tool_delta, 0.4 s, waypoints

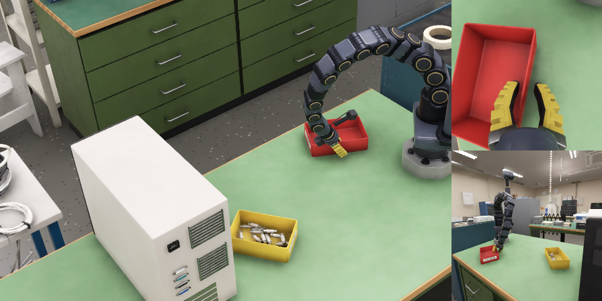R 251 1394 1685, 46 84 30, 22 22 -95, 27. Camera 1425, -5 63 77, 100 8 0

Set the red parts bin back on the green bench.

R501497487500500500498
